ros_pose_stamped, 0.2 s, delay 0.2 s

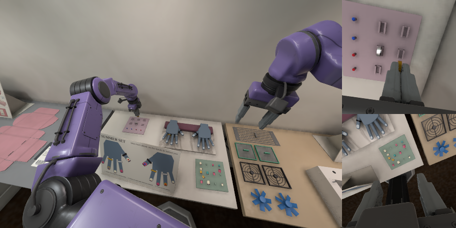R 447 -110 420, -1 0 -100, 0 -100 0, 60. L 567 501 78, 1 0 -100, 97 25 1, 5. Base. Camera 124 33 705, 63 27 -73, 40 -92 0
right_pose: {position: {x: 0.4465, y: -0.1099, z: 0.4197}, orientation: {x: 1.000, y: -0.001, z: -0.003, w: 0.000}}
right_gripper: {position: 0.0600}
left_pose: {position: {x: 0.5669, y: 0.5007, z: 0.0785}, orientation: {x: 0.613, y: 0.790, z: 0.001, w: 0.003}}
left_gripper: {position: 0.0054}
base: {forward: 0.0000, left: 0.0000, turn_left: 0.000}

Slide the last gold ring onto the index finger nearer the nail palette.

right_pose: {position: {x: 0.4465, y: -0.1106, z: 0.4197}, orientation: {x: 1.000, y: -0.001, z: -0.003, w: 0.000}}
left_pose: {position: {x: 0.5473, y: 0.3918, z: 0.1166}, orientation: {x: 0.627, y: 0.779, z: -0.002, w: 0.002}}
left_gripper: {position: 0.0004}
